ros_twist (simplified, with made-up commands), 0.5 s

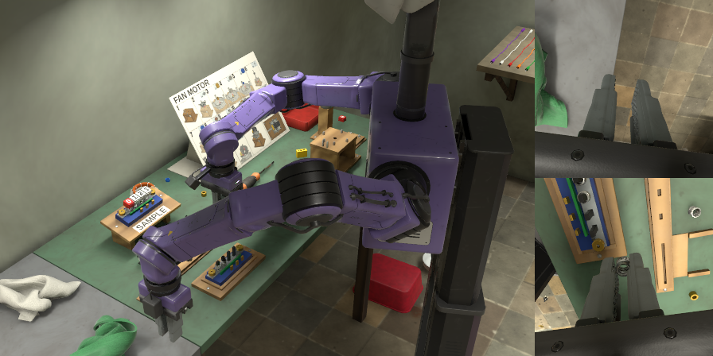R 474 -16 962, 0 -1 -100, 90 -44 0, 14. L 497 386 960, 0 0 -100, -90 43 0, 19. Base. Camera 159 1236 1916, 13 -82 -55, -99 -15 -1

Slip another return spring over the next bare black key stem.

right_twist: {linear: {x: -0.033, y: 0.086, z: -0.061}, angular: {x: 0.00, y: 0.00, z: 0.00}}
right_gripper: {position: 0.000}
left_twist: {linear: {x: 0.000, y: 0.000, z: 0.000}, angular: {x: 0.00, y: 0.00, z: 0.00}}
left_gripper: {position: 0.019}
cmd_vel: {linear: {x: 0.000, y: 0.000}, angular: {z: 0.000}}
